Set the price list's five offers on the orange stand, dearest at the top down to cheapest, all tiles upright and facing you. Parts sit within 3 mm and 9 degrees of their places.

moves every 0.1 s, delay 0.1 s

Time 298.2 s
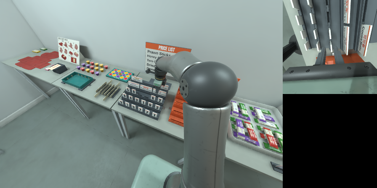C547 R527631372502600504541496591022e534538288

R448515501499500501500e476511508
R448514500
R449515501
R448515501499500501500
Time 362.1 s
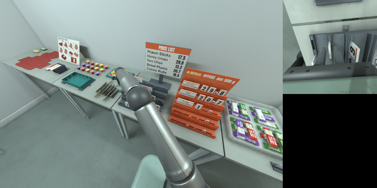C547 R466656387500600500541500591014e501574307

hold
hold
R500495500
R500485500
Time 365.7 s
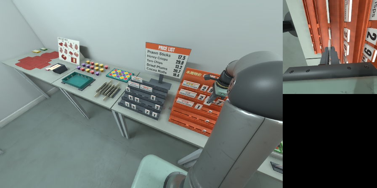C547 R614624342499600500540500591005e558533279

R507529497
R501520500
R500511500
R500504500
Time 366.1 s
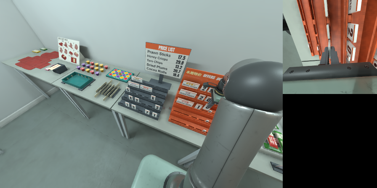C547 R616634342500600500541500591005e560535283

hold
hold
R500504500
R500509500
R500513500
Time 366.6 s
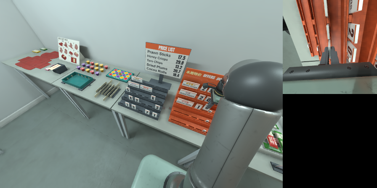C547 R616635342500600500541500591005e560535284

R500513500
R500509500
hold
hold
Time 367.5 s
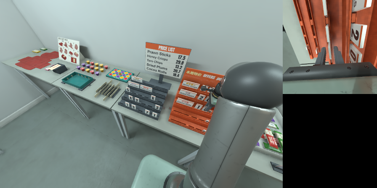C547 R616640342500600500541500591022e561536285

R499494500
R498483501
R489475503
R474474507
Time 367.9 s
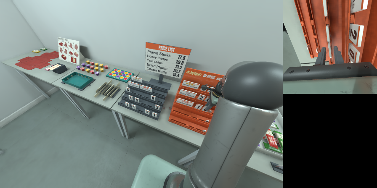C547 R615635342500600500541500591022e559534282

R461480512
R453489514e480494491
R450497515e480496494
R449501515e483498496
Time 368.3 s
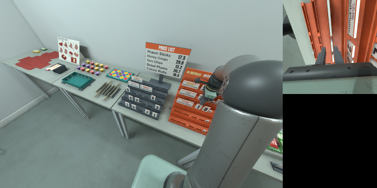C547 R597628347500600500541500591022e551531278

R449503515e484499498
R449505515e484500501
R449507515e484502503
R450507515
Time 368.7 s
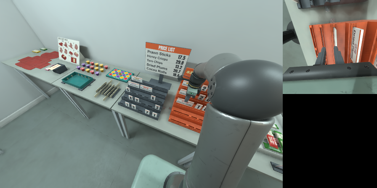C547 R574629354500600500541500591022e544532278

R449507515
R449507515
R449507515
R449507515
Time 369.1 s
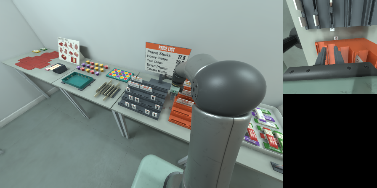C547 R549633361500600500541500591022e537534281

R450507515e479509510
R450507515e478510511
R449507515e479511511
R450507515e479513512
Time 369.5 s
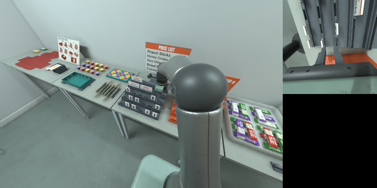C547 R526636368500600500541500591022e528538286

R449508514e478515512
R449508514e478516513
R450509515e477518514
R451511515e477521514
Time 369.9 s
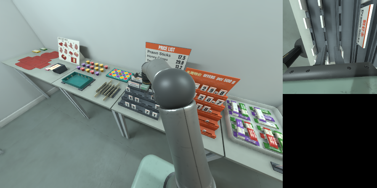C547 R507639373500600500541500591022e518546292

R451515515
R452519514
R460523512
R472526508
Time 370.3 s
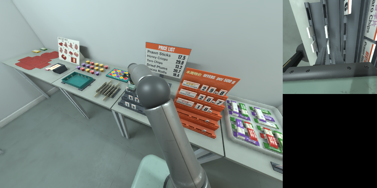C547 R486646379500600500541500591022e508557299

R485524504
R494518502
R499510501
hold
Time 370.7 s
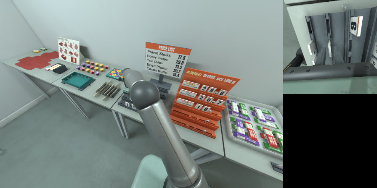C547 R479656381500600500541500591022e506562302

R501501500
hold
R500500500
R500500500500499500478
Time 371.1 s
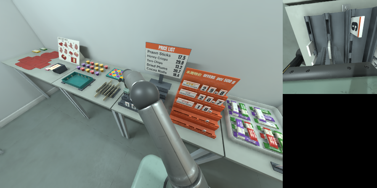C547 R480656381500600500541500591022e506562302

hold
hold
hold
R500494500
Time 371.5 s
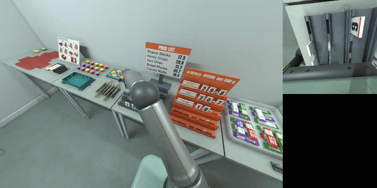C547 R480656381500600500541500591005e506562302

R500484500
R502471499
R505461498e505485489
R514457496e509480486
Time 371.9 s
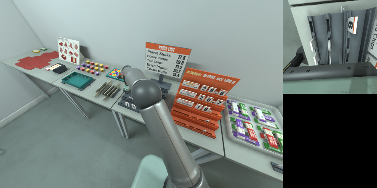C547 R481644380500600500541500591005e507558299

R525458492e515475484
R537465489
R545475486
R550484485
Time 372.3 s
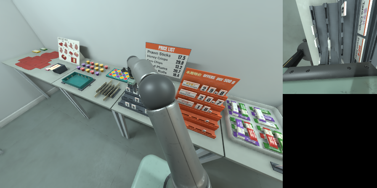C547 R496629376500600500541500591005e516546291

R552491484
R552495484
R553495484
R553495483e519486484
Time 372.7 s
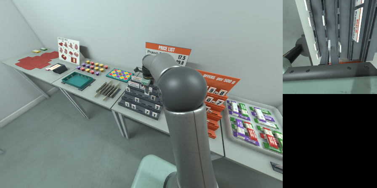C547 R519626369500600500541500591005e527537284

R553495483
R552495484
R553495485
R552495484
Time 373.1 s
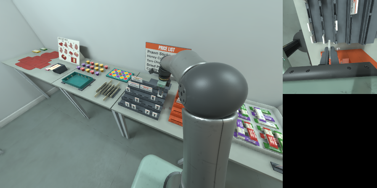C547 R542624362500600500541500591005e536532278

R552495483
R553496483
R553496484
R552495484e511497495
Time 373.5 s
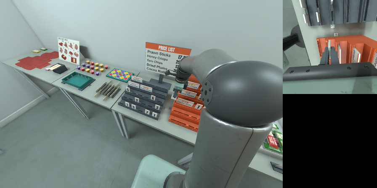C547 R569622354500600500541500591005e544530274

R552495484
R551496484
R553495484
R553495484
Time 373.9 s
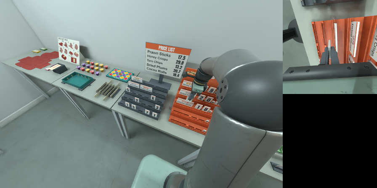C547 R589620348500600500541500591005e550529273

R553495484
R553497484
R552499484
R551505485e516508513
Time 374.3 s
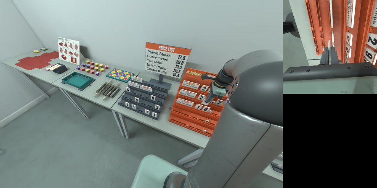C547 R615619340500600500541500591005e557531275

R549516485e517511517
R538525488
R524530493
R511527497
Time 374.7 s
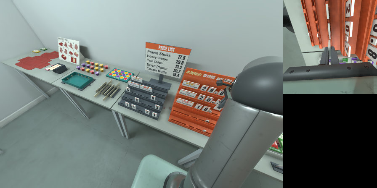C547 R629630336500600500541500591005e564535282

R504520499
R501512499
hold
hold
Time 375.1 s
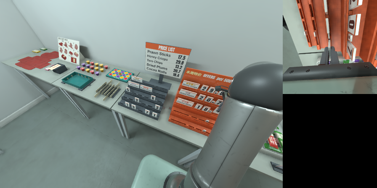C547 R630634335500600500541500591005e566537284

hold
R500504500
R500509500
R500513500500501500500
R500514500
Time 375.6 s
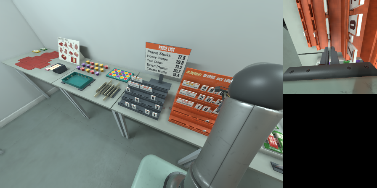C547 R630637335500600500541500591005e567538286

R500509500
R500503500
hold
hold
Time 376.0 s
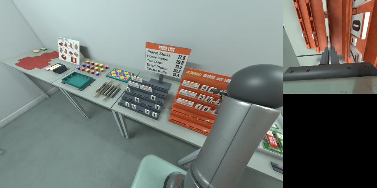C547 R630640335500600500541500591005e567538287

R500500500500500500517
hold
hold
hold
R500498500
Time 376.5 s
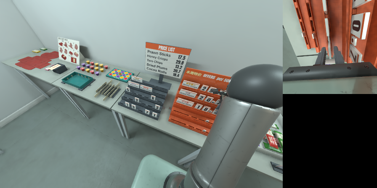C547 R630640335500600500541500591022e567538287

R499488501
R496478502
R486472508
R474471515e482491491
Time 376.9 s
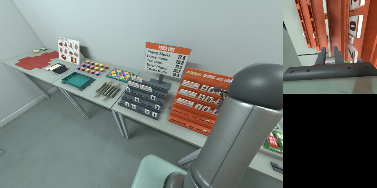C547 R629633336500600500542500591022e564536283

R464476520e479493493
R458483523e481494494
R456489524e482496497
R455492525
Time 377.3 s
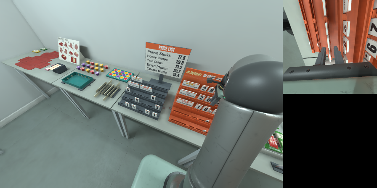C547 R612624345500600500541500591022e556533281

R455495526
R455496526
R454497525
R454498525
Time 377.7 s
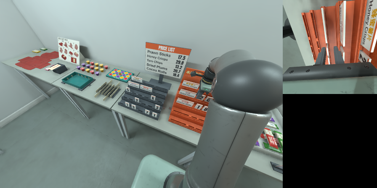C547 R592621356500600500541500591022e549534282

R455500526e483506509
R455501526e482507511
R454501525e483508512
R455501525
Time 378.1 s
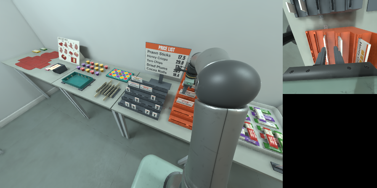C547 R572621367500600500541500591022e542536287

R455503526
R455504526
R455504525
R455505525
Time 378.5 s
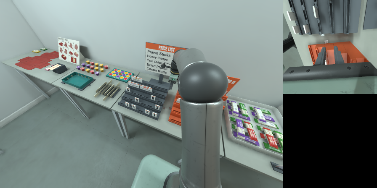C547 R552622379500600500541500591022e535542293

R455508525e481519518
R455511525e480521519
R456513524e482523520
R457516524e483526520
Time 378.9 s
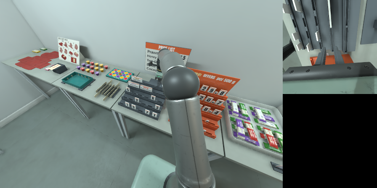C547 R532626389500600500541500591022e527551302

R460523523
R465528520
R476531514
R486530508
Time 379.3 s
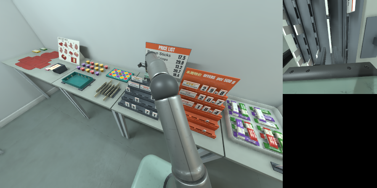C547 R515637398500600499541500591022e521564310

R494523503
R499515501
R500507500
hold
